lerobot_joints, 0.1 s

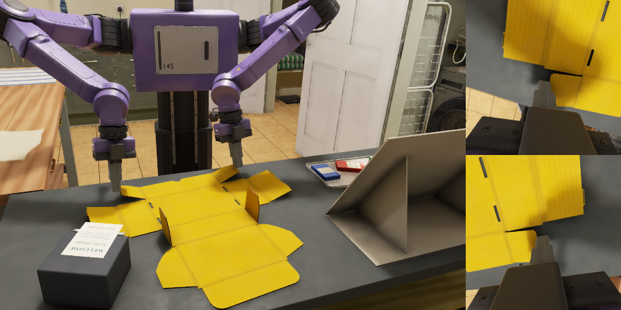R joints 113 48 46 115 -83 -66 70, 487 -216 41, 23 -3 -97, 26 -96 9, 0. L joints 119 23 45 124 -77 -68 129, 395 115 40, 18 15 -97, 26 -96 -9, 0. Torso joints 789. Base. Camera 1360 -107 521, -89 19 -42, 20 98 3
{"right_j1.pos": 113.4, "right_j2.pos": 47.8, "right_j3.pos": 45.8, "right_j4.pos": 115.2, "right_j5.pos": -83.0, "right_j6.pos": -65.7, "right_j7.pos": 70.3, "right_grip.pos": 0, "left_j1.pos": 118.5, "left_j2.pos": 23.1, "left_j3.pos": 45.1, "left_j4.pos": 124.4, "left_j5.pos": -77.2, "left_j6.pos": -68.3, "left_j7.pos": 129.2, "left_grip.pos": 0, "t1.pos": 789.5, "forward.pos": 0.0, "left.pos": 0.0, "turn_left.pos": 0.0}

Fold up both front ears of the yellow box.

{"right_j1.pos": 108.4, "right_j2.pos": 51.7, "right_j3.pos": 47.1, "right_j4.pos": 112.8, "right_j5.pos": -85.1, "right_j6.pos": -60.5, "right_j7.pos": 64.3, "right_grip.pos": 0, "left_j1.pos": 115.4, "left_j2.pos": 27.4, "left_j3.pos": 42.2, "left_j4.pos": 126.4, "left_j5.pos": -88.1, "left_j6.pos": -63.0, "left_j7.pos": 130.9, "left_grip.pos": 0, "t1.pos": 792.5, "forward.pos": 0.1, "left.pos": 0.0, "turn_left.pos": 0.0}
